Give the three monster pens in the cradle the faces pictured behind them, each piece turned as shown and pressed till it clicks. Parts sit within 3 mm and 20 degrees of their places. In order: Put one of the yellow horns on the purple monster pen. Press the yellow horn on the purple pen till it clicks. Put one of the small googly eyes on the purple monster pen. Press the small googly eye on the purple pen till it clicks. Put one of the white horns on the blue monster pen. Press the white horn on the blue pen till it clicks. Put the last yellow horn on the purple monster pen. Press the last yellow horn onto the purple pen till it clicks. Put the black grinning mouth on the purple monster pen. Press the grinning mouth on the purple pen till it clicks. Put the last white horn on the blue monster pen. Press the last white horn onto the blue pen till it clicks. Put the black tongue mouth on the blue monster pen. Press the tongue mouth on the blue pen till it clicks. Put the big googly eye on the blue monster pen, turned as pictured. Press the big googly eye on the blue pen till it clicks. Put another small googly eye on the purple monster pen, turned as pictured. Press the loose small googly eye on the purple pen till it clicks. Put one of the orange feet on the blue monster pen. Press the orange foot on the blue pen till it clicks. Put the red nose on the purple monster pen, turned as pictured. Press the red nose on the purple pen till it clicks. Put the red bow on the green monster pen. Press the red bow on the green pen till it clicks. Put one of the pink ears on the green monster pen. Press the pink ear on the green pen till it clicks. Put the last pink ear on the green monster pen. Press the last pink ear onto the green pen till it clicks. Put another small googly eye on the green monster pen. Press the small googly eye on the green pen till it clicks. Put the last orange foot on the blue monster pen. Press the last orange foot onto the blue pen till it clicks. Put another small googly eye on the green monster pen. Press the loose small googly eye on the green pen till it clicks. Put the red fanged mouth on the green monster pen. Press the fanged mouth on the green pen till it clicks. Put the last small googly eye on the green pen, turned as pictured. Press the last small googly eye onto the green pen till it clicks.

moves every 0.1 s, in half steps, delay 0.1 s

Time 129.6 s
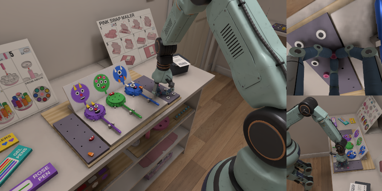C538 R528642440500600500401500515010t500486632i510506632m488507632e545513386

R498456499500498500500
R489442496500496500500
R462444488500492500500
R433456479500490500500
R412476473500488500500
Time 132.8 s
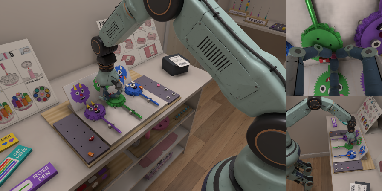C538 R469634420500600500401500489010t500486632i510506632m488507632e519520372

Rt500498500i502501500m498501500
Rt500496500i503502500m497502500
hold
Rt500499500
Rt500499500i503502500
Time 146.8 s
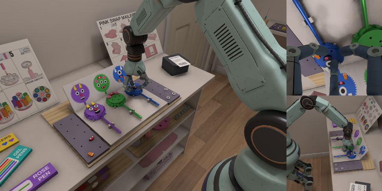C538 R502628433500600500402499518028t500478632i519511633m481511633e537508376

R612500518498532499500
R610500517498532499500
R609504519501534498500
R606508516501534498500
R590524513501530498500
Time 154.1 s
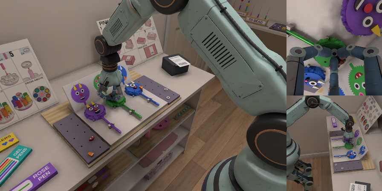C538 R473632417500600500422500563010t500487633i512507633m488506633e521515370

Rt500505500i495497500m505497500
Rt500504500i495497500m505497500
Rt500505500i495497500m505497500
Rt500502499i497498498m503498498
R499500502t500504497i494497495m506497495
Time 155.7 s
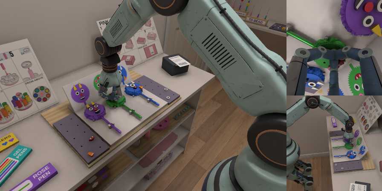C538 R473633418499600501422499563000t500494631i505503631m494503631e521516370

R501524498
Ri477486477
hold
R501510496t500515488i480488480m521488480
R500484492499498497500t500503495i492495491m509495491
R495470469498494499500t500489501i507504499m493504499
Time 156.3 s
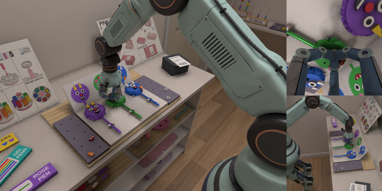C538 R473632417500600500422500562000t500494631i505503631m494503631e521515369

R488472431500490500500t500484503i513507501m487507501
R485486401500486500500t500486504
R483496392500484500500t500492502i509505503
R483498392500486500500m497502501
R483500392498486499500t500499499
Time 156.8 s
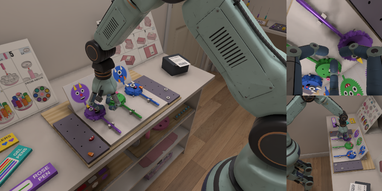C538 R470628396500600501415499553025t500479633i518510632m482510632e521507360

R483500392498486499500
R483500392498484499500
R483500392498484499500
R484506390500486500500
R486516404500488500500
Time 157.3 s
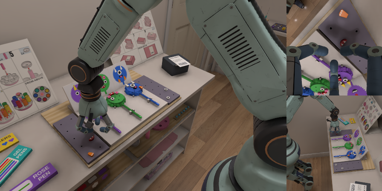C538 R464629363500600501408500540027t500478632i518511633m482510632e518501343

R488532423498488499500
R493542450498490499500
R494540477497494501500
R499528491497496501500
R500512500500498500500
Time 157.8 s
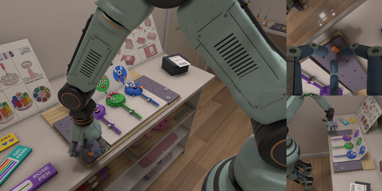C538 R462637351500600500406500533027t500478632i518511633m482510632e513505340

hold
hold
R500510500t500505500i496497500m504498500
R500520500500498500500
R498520499t500505500i495497500m504498500
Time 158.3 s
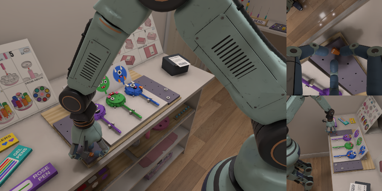C538 R463640351500600500405500532021t500482632i516509633m484509633e511507340

R499514502t500504500i495498500m504498500
Rt500503500i495498500m504498500
R500502500t500504500i495497500m504498500
Rt500504500i499499499m504498500
Rt500499500i499499499m501500500
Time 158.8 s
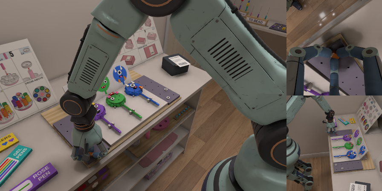C538 R462642351500600500405500532011t500486633i511507634m488507633e510508340

Rt500501498i496498496m503498497
Rt500502497i493496495m505497495
Rm505497497
Ri494497496m505498497
R500498500
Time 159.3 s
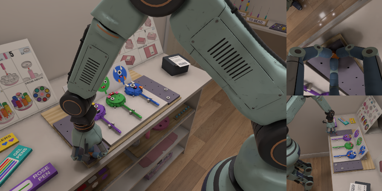C538 R462642351500600500405500532010t500486631i512506633m489506632e510508340

R500488500t500502499
R502472501
R503454505500502500500
R506440514500506500500
R519446541501510498500
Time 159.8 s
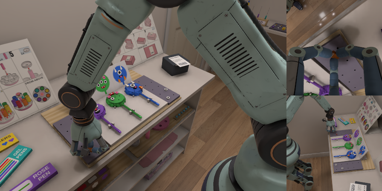C538 R463635352500600500405500533010t500486631i512506633m489506632e513504340

R531460570501514496500
R537480589503516497500
R540494594503516497500
R542500595503514497500
R541500597503514497500t500503499i493497496m506498496
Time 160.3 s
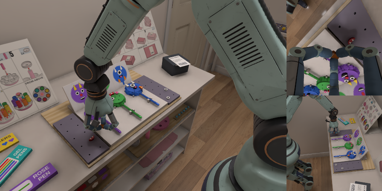C538 R473627375503600502411502546010t500486631i512506633m489506632e522500348

R541500597505514497500t500502500i494498497
R541500597505514497500t500503499i493497496
R541500597505516497500t500502499
R541502597503516497500i493498496
R541502597503514497500
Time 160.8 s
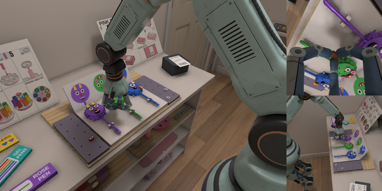C538 R484627402505600504419502558010t500487632i511506633m489506632e526503360

R541500597505514497500m506498497
R540500594505514497500
R539500592505514497500t500503498i492497495m507498495
R536502580505514497500t500502499i493497496m506498496
R528504565504512499500
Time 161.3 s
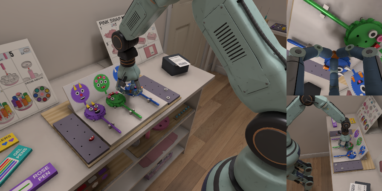C538 R494627425508600506426502567010t500487632i511506633m488506632e529507369

R518510543
R509516524503504499500
R505510510
hold
R500500500
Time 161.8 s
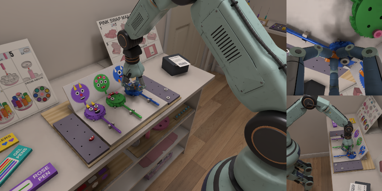C538 R498630433509599507430501571010t500487632i511506633m488506632e531512375

hold
R498502499
R498508499
R498514499
R499514502
R501512504
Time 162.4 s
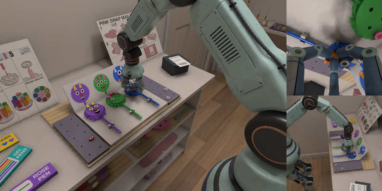C538 R498632433509599507430501571010t500487632i511506633m488506632e530512375

R501510503
R500508500
hold
hold
hold
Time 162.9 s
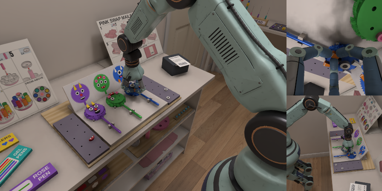C538 R498634434509599507430501571010t500487632i511506633m488506632e529514376

Rt500501500i496499498m503499498
Rt500500499i499500500m501500500
Rt500498500i502501500m498501500
Rt500497500i503501500m497501500
hold
Rt500499500i503501500m499501500
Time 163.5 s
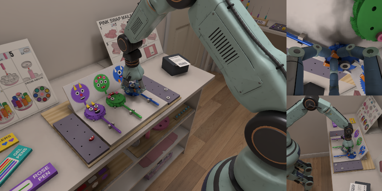C538 R498634434509599507430501571015t500484632i513507633m486507632e529514376

R502498501496500505500i501501500
R502490501487500515500m500501500
R502488501486500517500
R501494503493500510500i500500499
hold
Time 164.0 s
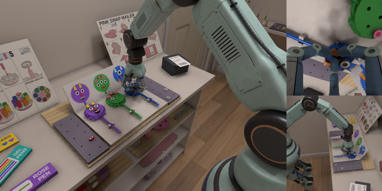C538 R498632434500600500430500571017t500484632i514508633m486508633e533513378

hold
hold
R499500502t500504500i496498500m504498500
R497500501
R497500503t500504500i496498500m504498500
R497500503t500504501i496498500m504497500
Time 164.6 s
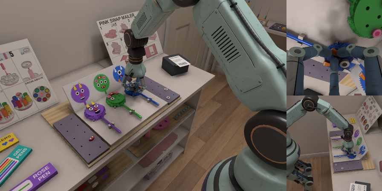C538 R498632434500600500430500571010t500487632i512507632m489507633e532513378

R497500503t500504501i496498500m504497500
R495500503t500504500i496498500m504497500
Rt500505500i496497500m505498500
Rt500505500i496497500m504498500
R500506500t500503498i497498497m504498497
